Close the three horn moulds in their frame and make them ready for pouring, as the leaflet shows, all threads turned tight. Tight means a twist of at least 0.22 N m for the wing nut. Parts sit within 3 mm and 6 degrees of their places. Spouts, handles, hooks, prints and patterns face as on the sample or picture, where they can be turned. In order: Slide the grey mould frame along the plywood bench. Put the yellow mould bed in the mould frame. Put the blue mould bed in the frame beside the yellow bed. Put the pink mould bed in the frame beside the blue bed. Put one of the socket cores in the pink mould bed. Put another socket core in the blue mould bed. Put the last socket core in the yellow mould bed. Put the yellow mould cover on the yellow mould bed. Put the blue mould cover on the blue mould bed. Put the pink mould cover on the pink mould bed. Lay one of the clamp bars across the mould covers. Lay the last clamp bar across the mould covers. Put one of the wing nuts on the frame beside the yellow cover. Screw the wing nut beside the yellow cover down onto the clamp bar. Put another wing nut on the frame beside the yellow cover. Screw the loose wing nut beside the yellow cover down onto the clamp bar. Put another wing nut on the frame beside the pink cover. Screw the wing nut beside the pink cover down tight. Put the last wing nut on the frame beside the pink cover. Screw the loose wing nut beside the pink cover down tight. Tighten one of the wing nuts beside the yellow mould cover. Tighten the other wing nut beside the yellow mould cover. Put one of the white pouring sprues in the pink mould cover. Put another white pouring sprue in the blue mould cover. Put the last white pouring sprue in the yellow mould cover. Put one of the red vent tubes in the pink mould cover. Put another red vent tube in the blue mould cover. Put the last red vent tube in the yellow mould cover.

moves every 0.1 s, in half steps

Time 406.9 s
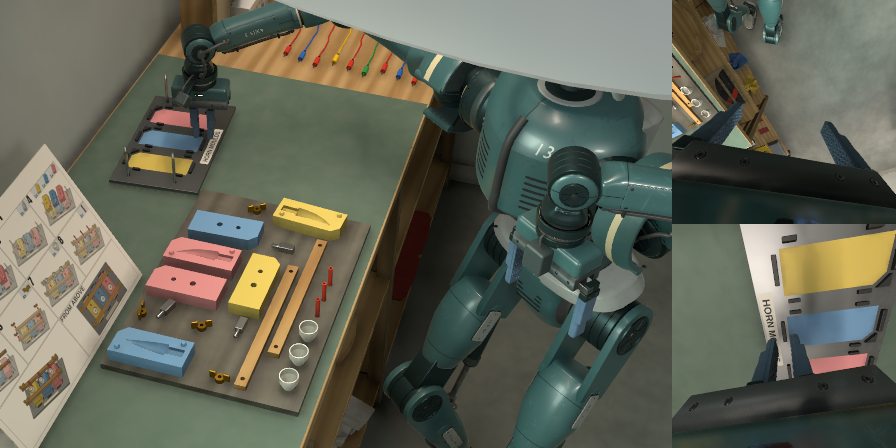C541 R444823686500600499401500511018e516749699 L579748497500600500559500419110e654699490

R494500492500514500500
hold
hold
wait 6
R501500503
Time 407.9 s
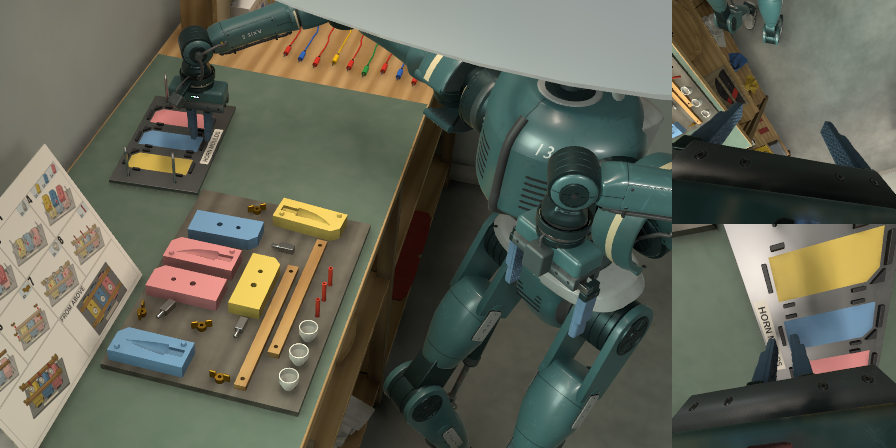C541 R444823685500600499402500517018e515749699 L579748497500600500559500419110e654699490

hold
hold
hold
R501504496
R501510492
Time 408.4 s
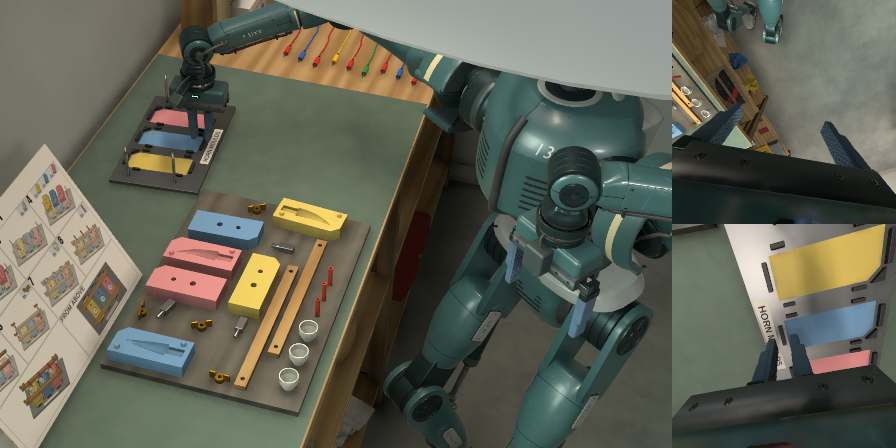C541 R444823685500600499402500517018e516749699 L579748497500600500559500419110e654699490

R500518494
R501520496499502502500
R500516500
R500510500500500500500
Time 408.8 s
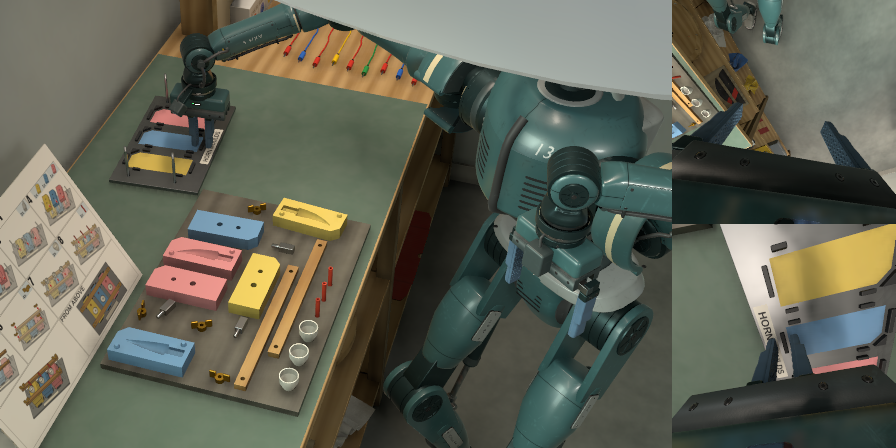C541 R444827684500600499402500518018e515750699 L579748497500600500559500419110e654699490

hold
hold
R500500500500500500482
hold
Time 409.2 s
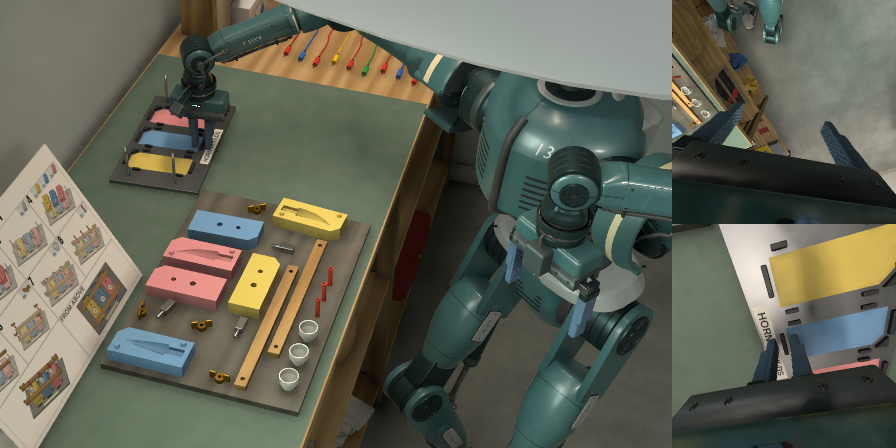C541 R444828684500600499402500518013e515750698 L579748497500600500559500419110e654699490

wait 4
R501500503
R501500504
R502500511500502500500
R504500518
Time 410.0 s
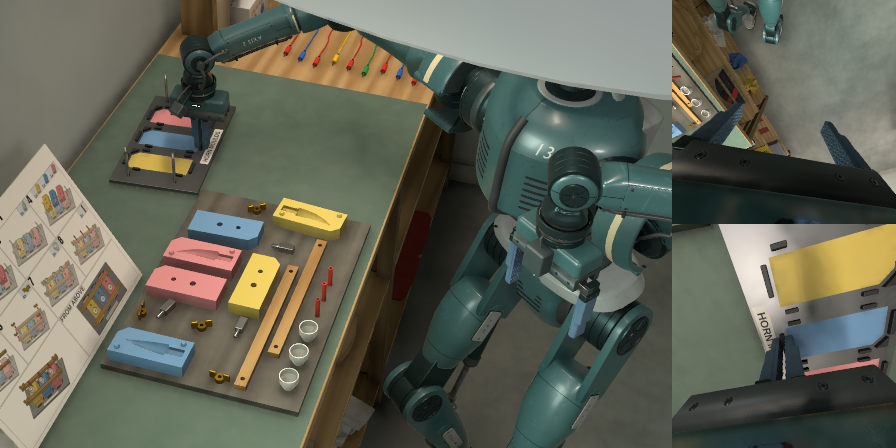C541 R444828684500600499402500518006e515750698 L579748497500600500559500419110e654699490

R506500527500504500500
R509498537
R510498546504506499500
R512498551507508498500
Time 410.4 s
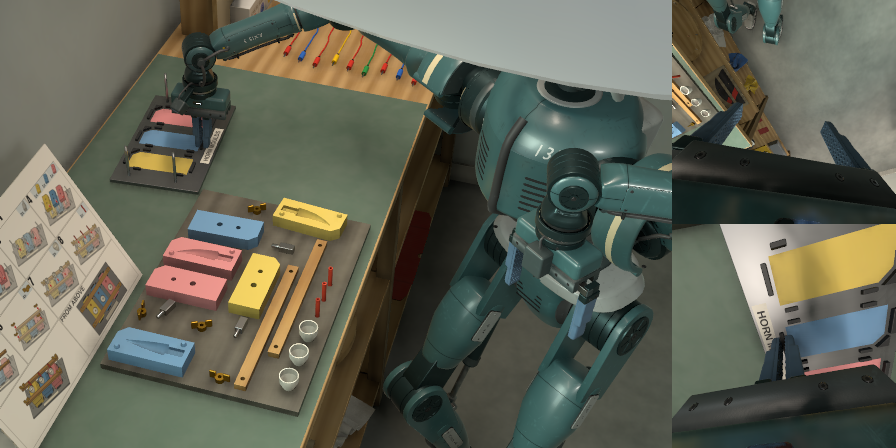C541 R444828686500600496402500517006e516749699 L579748497500600501559500419110e654699490

R516498552509510499500
R523498550
R530498542507512498500
R537498534
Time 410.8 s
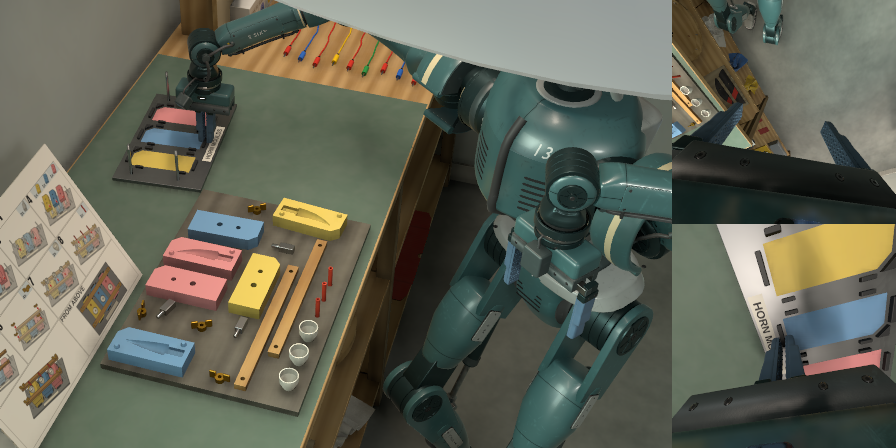C541 R446828690497600496402498520006e519748701 L579748497500600500559500419110e654699490

R546498526e528496518 Le500500500
R556498521
R561498514
R562498510
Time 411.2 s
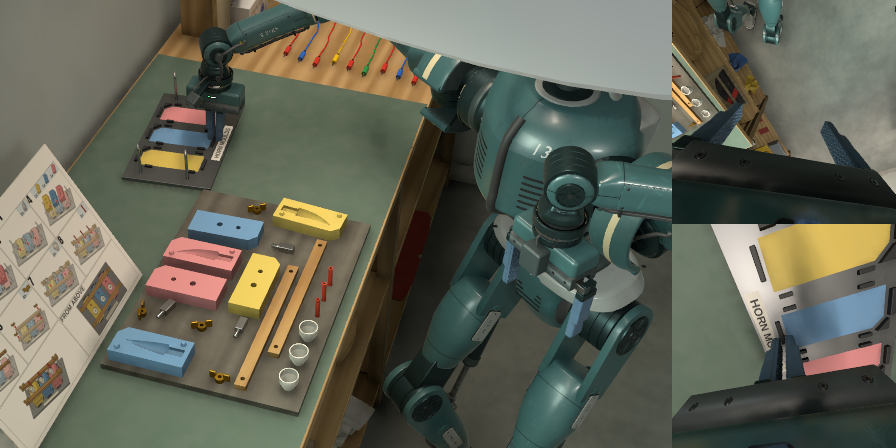C541 R451828692496600498402496521006e524747705 L578748497500600500559500419110e654699490

R559498505
R561498501
R559498499
R562498498
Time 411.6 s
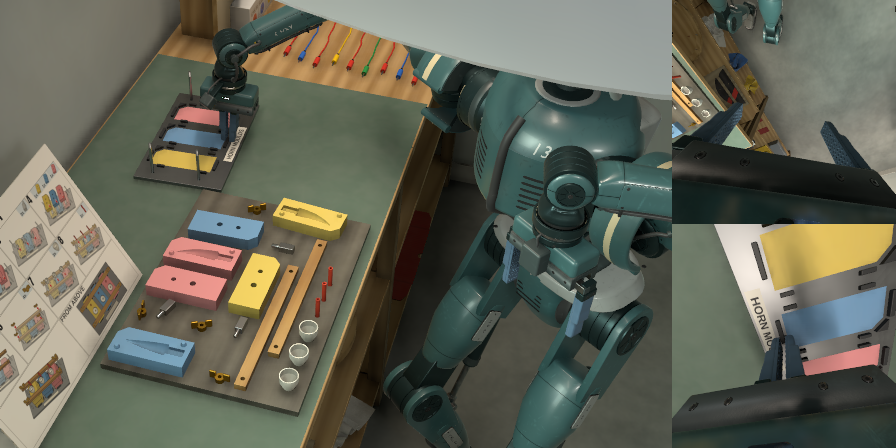C541 R458828691496600499403496522006e529745708 L578748497500600500559500419110e654699490

R565498496
R560498497
R559498494
R561498495
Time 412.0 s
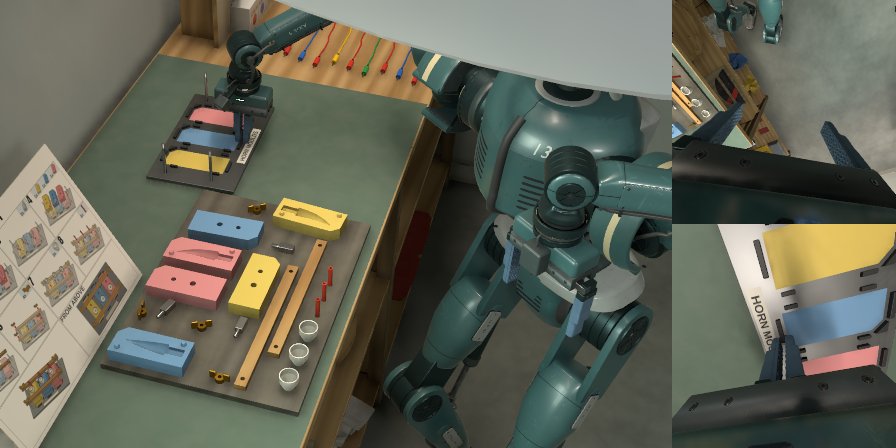C541 R465828691496600500403496523006e535743710 L578748497500600500559500419110e654699490

R561498493
R562498491e530496510
R562498491
R564498492
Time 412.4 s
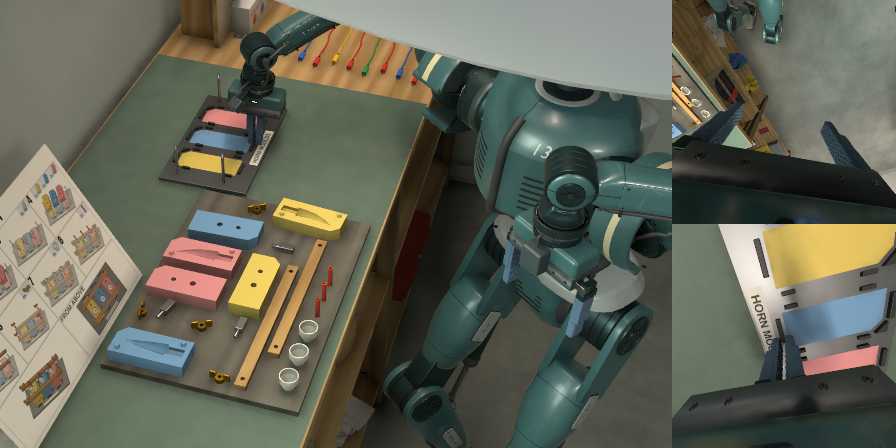C541 R472828689496600500403496524006e540742712 L578748497500600500559500419110e654699490

R564498492
R562500491
R562498491
R560498491
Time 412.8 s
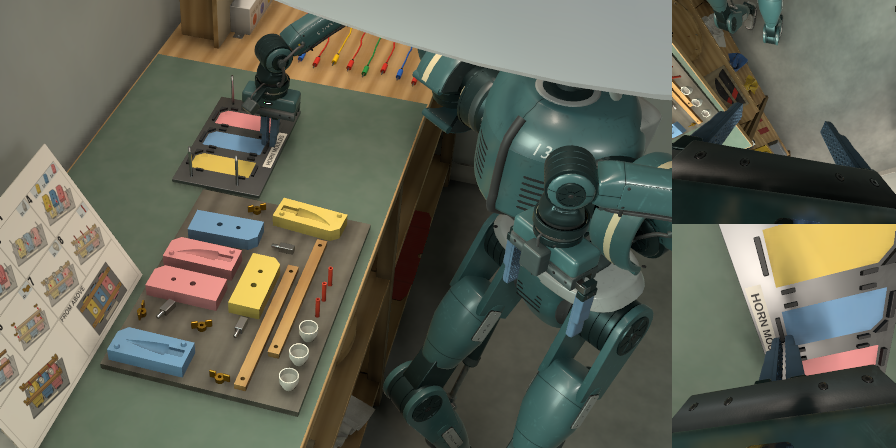C541 R479828688496600500403496524006e545739713 L578748497500600500559500419110e654699490

R558498492
R554498491
R547498493
R538498494
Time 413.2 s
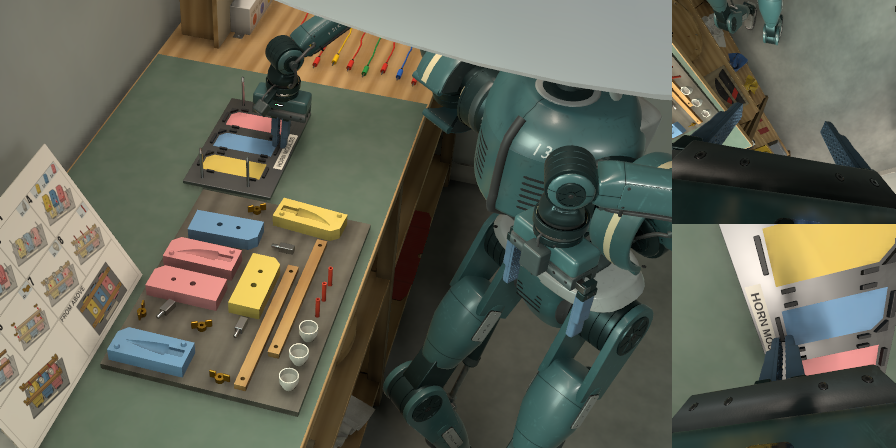C541 R484828688496600500403496524006e549738713 L578748497500600500559500419110e654699490

hold
hold
hold
R522498497
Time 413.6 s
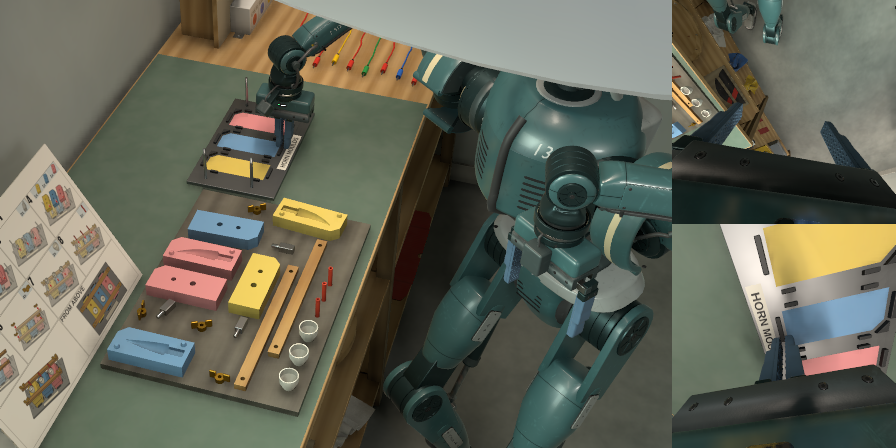C541 R486828687497600500403497524006e549738713 L579748497500600500559500419110e654699490

R518498498500498494512
R507498498
R498498499
R489500501
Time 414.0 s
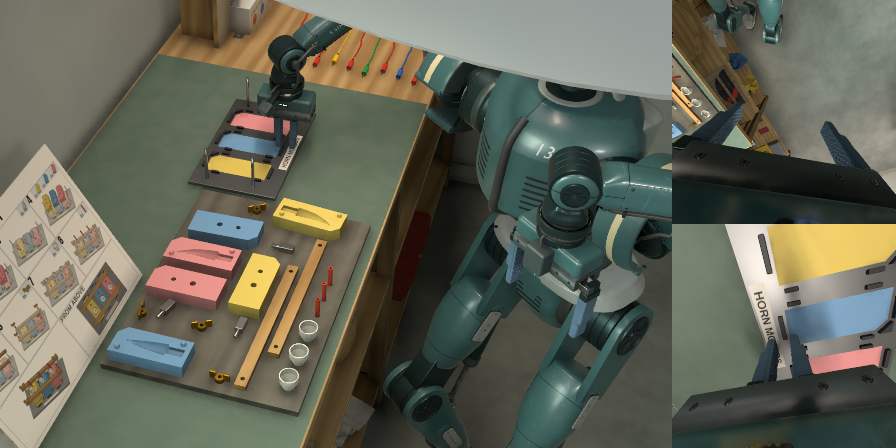C541 R487827687500600500403500523018e548738713 L579748497500600500559500419110e654699490

hold
hold
hold
hold
